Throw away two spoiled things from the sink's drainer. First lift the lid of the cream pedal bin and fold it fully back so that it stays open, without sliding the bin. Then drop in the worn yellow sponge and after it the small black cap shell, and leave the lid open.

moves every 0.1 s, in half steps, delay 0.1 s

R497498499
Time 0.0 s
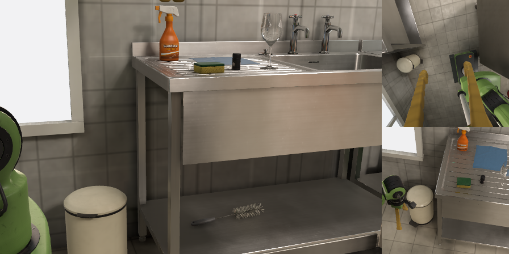C515 R488499514500600500531500405096e399427400

R497504499
R497516499e519514528
R496534501e519532528
R496546501e519542528
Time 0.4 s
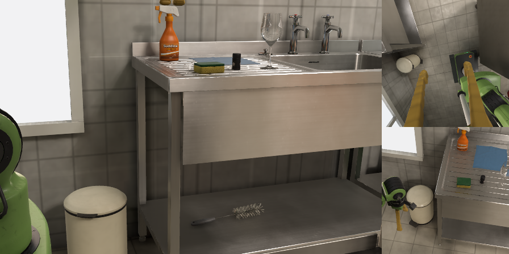C515 R488502514500600500531500405096e399428400

R497548499e519540528
R497546499e519538528
R498542501e519538528
R498534501e519538528
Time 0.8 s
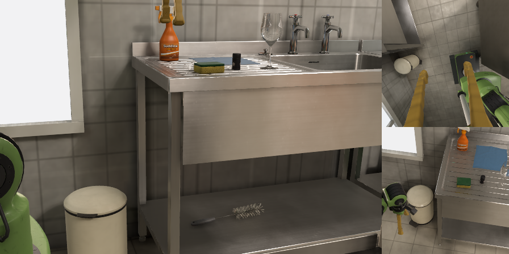C515 R488512514500600500531500405096e399437400

R497520499e516534526
R496506499
hold
hold
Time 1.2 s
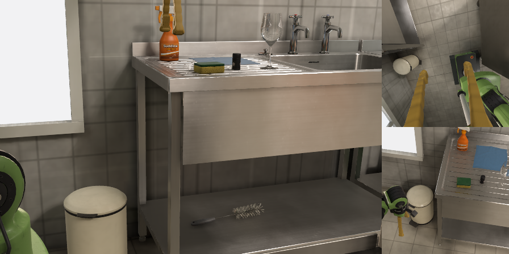C515 R488516514500600500531500405096e399445400

hold
hold
R504512505
R512530513
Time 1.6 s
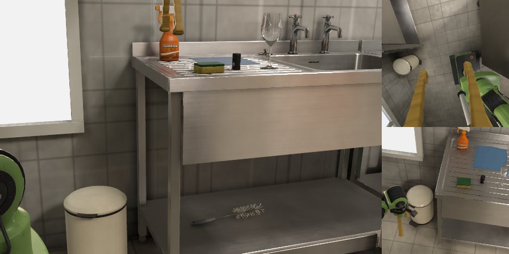C515 R488516514500600500531500405096e399444400

R523556526500496500500
R528576537500492500500
R529590547500488500500
R527592552500486500500
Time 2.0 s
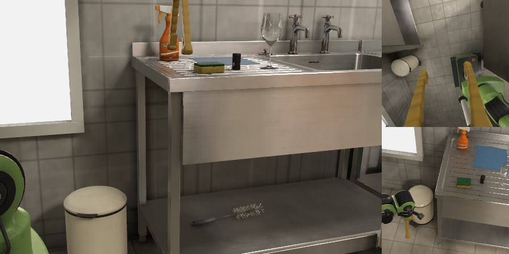C515 R493530521500600500535500406096e404444407

R522592556500486500500
R515592556501484497500
R508590558501482497500
R502590562502482499500
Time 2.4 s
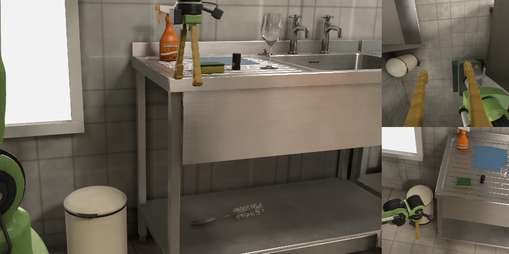C515 R498551533500600500545500411096e415444420

R497588566500482500500
R488586564500482500500
R481586569500480500500
R477582568502480499500
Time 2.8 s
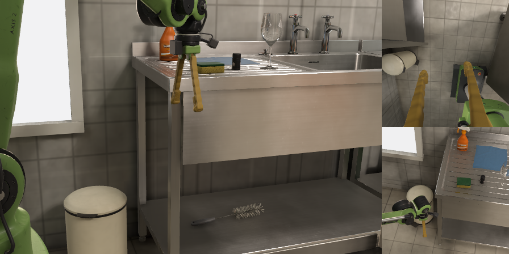C515 R497570547500600500557500418096e424447436

R469580568502480499500
R464578568501480502500
R459576569501478502500
R454572569500478500500
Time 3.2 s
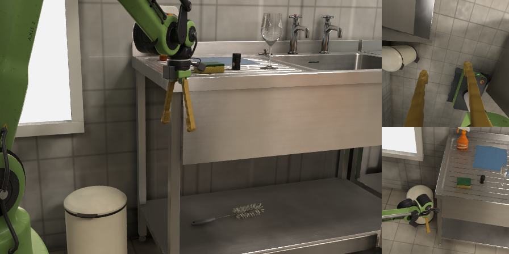C515 R490588561500600500569500428096e430452452

R450570568502478499500
R447570567503480501500
R442566564501480502500
R437566568500478500500
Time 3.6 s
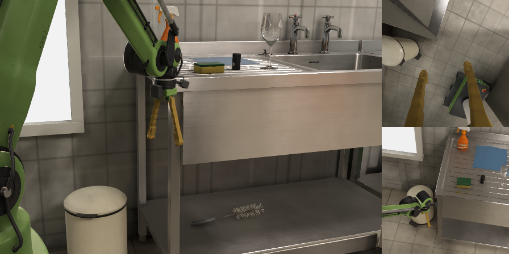C515 R479604576500600500580500440096e433459468

R437562566500478500500
R435562562501478502500
R433562560501480502500
R429560562502480499500
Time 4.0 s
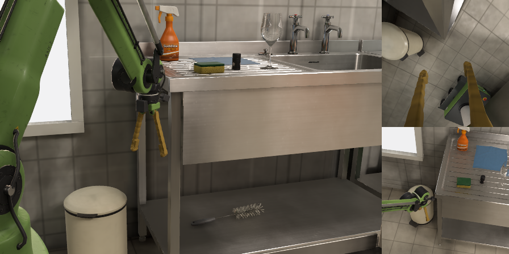C515 R466618589500600499589500454096e431468483

R429560562502480499500
R428560560501480502500
R426560558501480502500
R425560557501480502500
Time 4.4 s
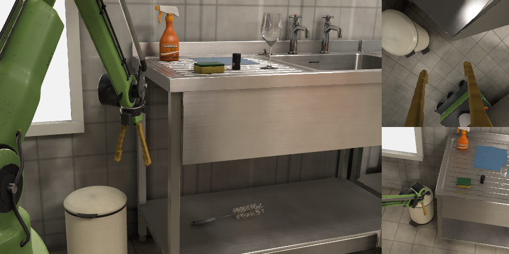C515 R450631602500600500594500467096e427478497

R425560557500482500500
R425562555500484500500
R424562553503484501500
R426564552503484501500
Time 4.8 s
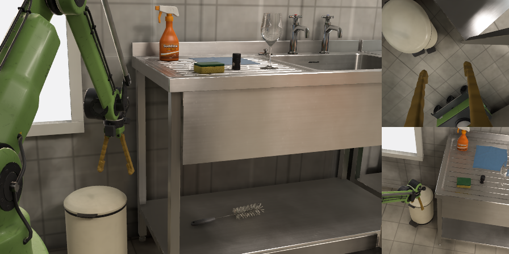C515 R434645614501600499598499480096e421490509

R425566550500484500500
R427568550500486500500
R431572547501490502500
R434576543503494501500
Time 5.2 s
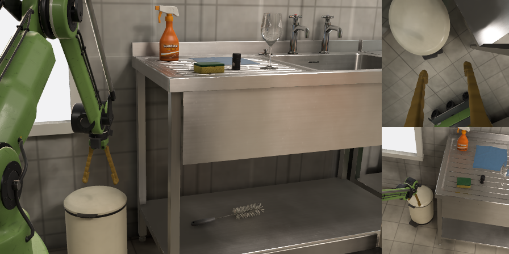C515 R419659625501600499600499491096e413505520

R442582537
R453582529
R470568518
R487544506
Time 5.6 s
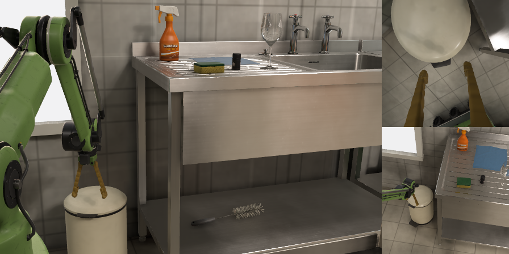C515 R407677632500600500600500493096e407522528

R496522501
hold
hold
hold
hold
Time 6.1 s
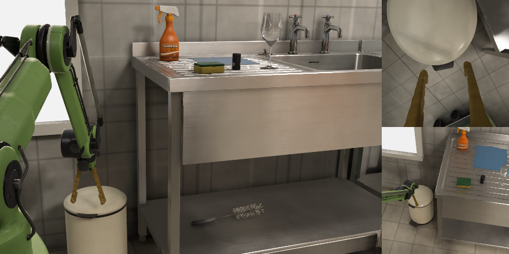C515 R407681632500600500600500492096e406527530

hold
hold
R500496500
hold
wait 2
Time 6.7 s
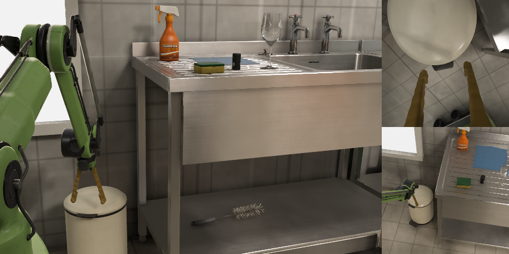C515 R407681633500600500600500492096e406527530

R495508497
R492520496500498500500
R490536495500496500500
R492544494
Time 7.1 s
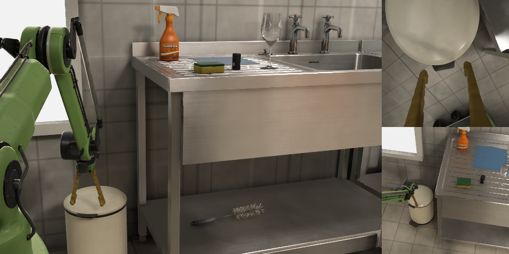C515 R406684632500600500600500493096e406528531

R492546494500498500500
R495540497
R497534499
R497526499
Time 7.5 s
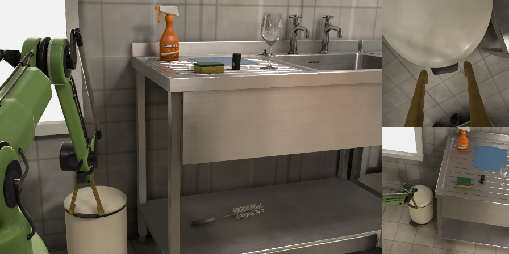C515 R405693631500600501600500495096e405535533

R497514499
hold
hold
R500498500500500500473
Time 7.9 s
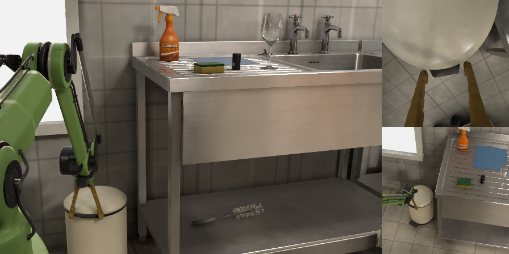C515 R404696631500600501600500495096e405538533

hold
hold
hold
hold
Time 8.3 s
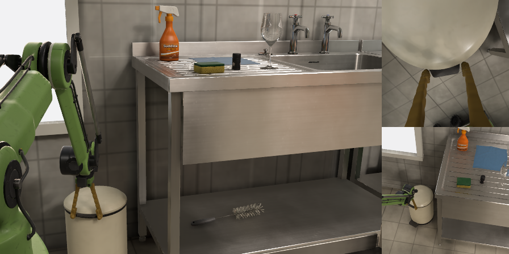C515 R405696631500600500600500495081e405538533

hold
hold
R500498500499500498492
R500490500
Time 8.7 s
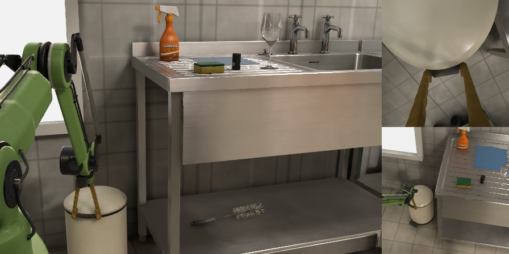C515 R405696631500600500600500495075e405538533

R500476500502500499500
R499454503506500498500
R500432506508500500500
R500414513510500499500
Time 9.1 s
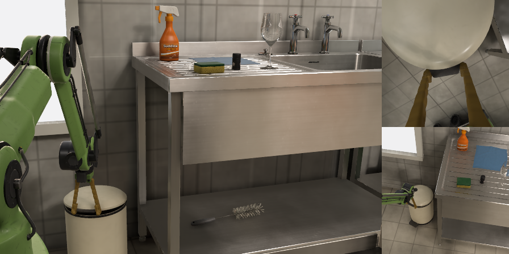C515 R405690632500600503600500495075e405534532

R500404519512500498500
R500400527514500498500
R501398537515500500500
R502402547515500500500
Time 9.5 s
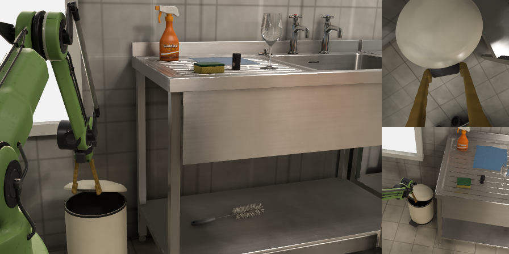C515 R405670637501599511600500495075e405519527

R503404556515500500500
R504410566514500498500
R504418574514500498500
R503426583516500499500
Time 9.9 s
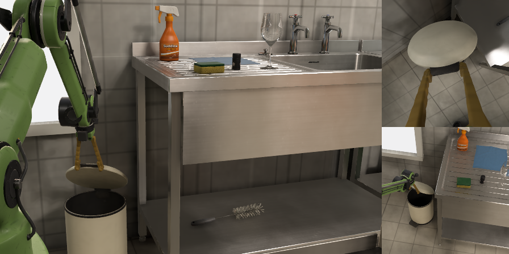C515 R406651650501598520600500494073e406510523

R504434589516500499500
R504442595516500499500
R503452599516500499500
R505462603518500499500
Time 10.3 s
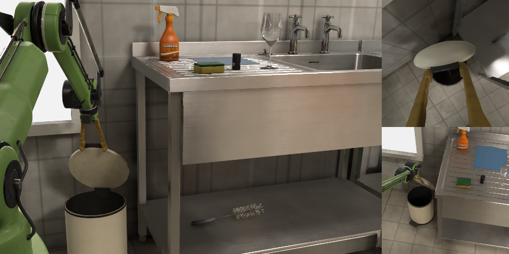C515 R407639669502596529600500495072e406513524

R504472601518500499500
R504482593516500499500
R504488582515500500500
R504494566512500498500
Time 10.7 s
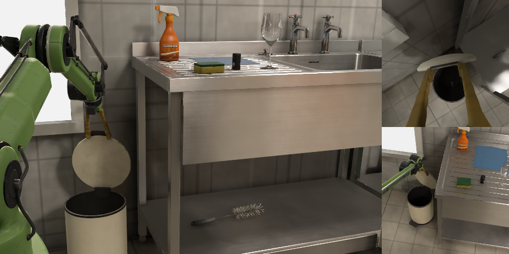C515 R407634690502593538600500494068e406527530

R502498546
R501500523506500500528
R500498508
hold
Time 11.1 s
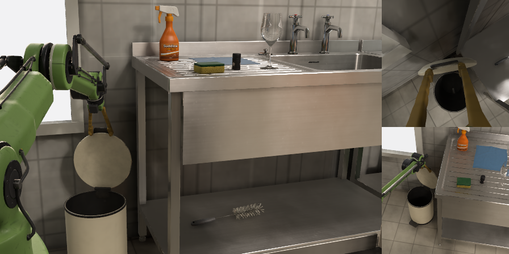C515 R408633698502591542600500494068e406538534

hold
hold
hold
hold
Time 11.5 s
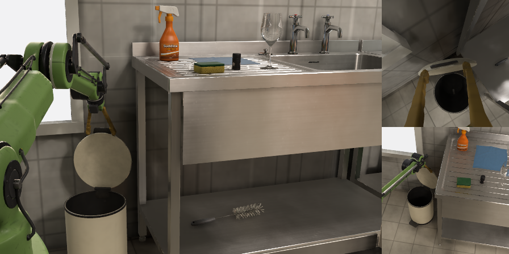C515 R408633698502590543600500494095e406538533

hold
hold
hold
R499484496
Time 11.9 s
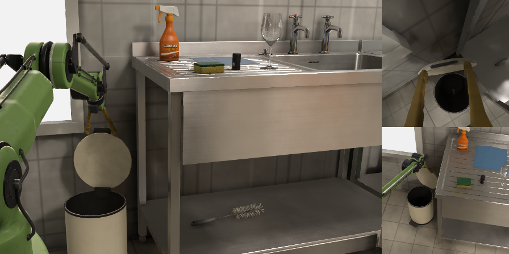C515 R408633698502590543600500494096e406538533

R501464489
R508436479
R516416472500502500500
R524402463500510500500
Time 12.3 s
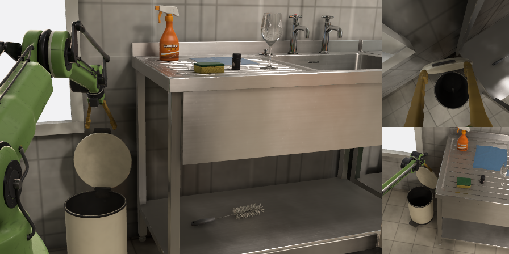C515 R409624695502590543600500494096e407530531

R527404460498516501500
R533404456498520501500
R537404457498524501500
R537404457500526500500
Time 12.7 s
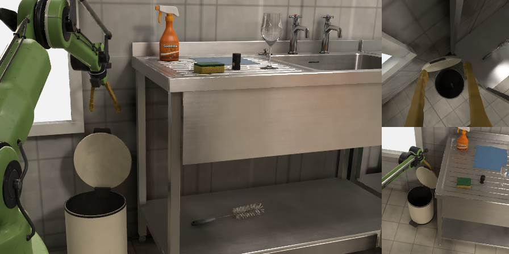C515 R416603687507591541598501482096e408511523

R539406457500526500500
R542406454497528499500
R544410453497528499500
R545410455498530501500
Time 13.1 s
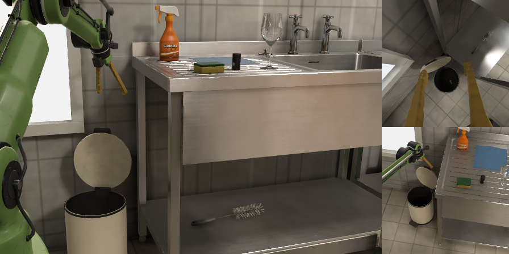C515 R425583677515591538593501463096e410496514

R548412454498530501500
R551414455498530501500
R555416454499530498500
R561420454499530498500
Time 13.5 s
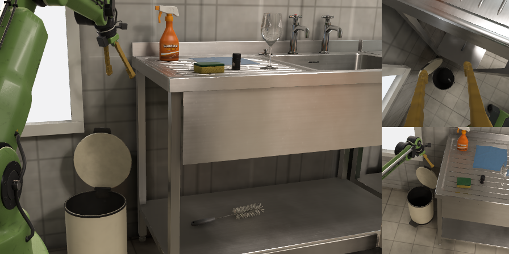C515 R436565668522592533582501443096e412486506

R566426457498530501500
R576432460498530501500
R582442460500530500500
R591452462499528498500
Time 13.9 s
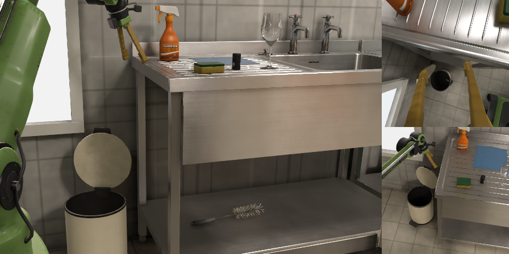C515 R452550659528592527568501427096e416480501

R596462466497526499500
R600474471498526501500
R602480473500524500500
R605484474499524498500
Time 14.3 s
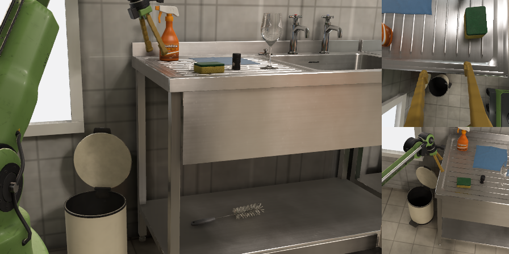C515 R473542652531593520552501415096e423479499

R605486474499520498500
R602490477499514498500
R594492479
R571494485
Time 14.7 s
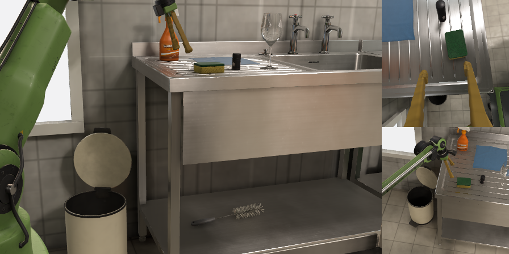C515 R496540647534593516541500409096e431482500

R545494488
R518496497
hold
hold
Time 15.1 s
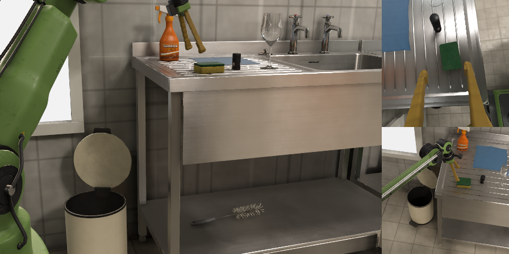C515 R505540646534593516541500409096e436483500

R497498499500502500500
hold
R498498501500500500500
R500500500
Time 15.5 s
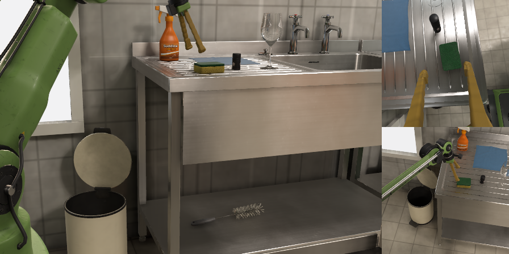C515 R505539646534593515541500409096e436484500

R511502495
R524506490500502500500
R539522490500504500500
R544542495500504500500
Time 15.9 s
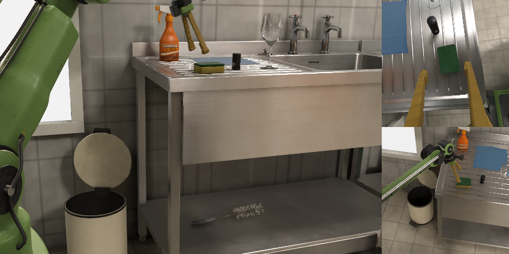C515 R509541645534593515540500408096e437484500

R537550499
R526548502
R516536504
R510526505
